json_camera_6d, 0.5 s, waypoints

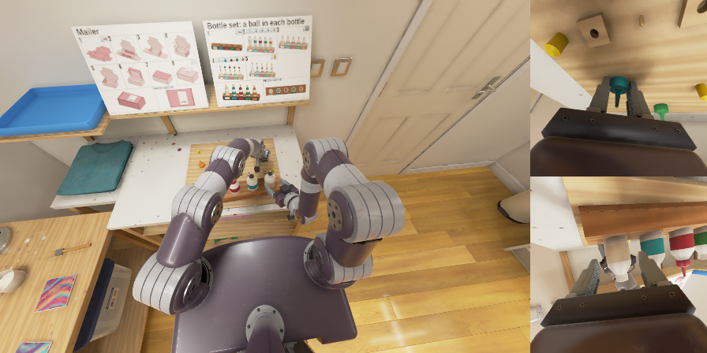R 43 39 809, -46 -42 78, -86 42 -29, 68. L -13 -100 995, 13 15 98, -95 -25 17, 32. Base. Camera 806, 0 -54 -84
{"right": {"position": [0.043, 0.039, 0.809], "rotation": [0.210, 0.806, 0.554, -0.860, 0.421, -0.287], "gripper": 0.068}, "left": {"position": [-0.013, -0.100, 0.995], "rotation": [-0.269, 0.957, -0.110, -0.954, -0.249, 0.168], "gripper": 0.032}, "base": [0.000, 0.000, 0.000]}

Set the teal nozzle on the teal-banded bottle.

{"right": {"position": [0.004, 0.043, 0.777], "rotation": [0.217, 0.819, 0.530, -0.874, 0.405, -0.269], "gripper": 0.068}, "left": {"position": [-0.024, -0.108, 0.920], "rotation": [-0.277, 0.949, -0.149, -0.954, -0.252, 0.165], "gripper": 0.022}, "base": [0.000, 0.000, 0.000]}
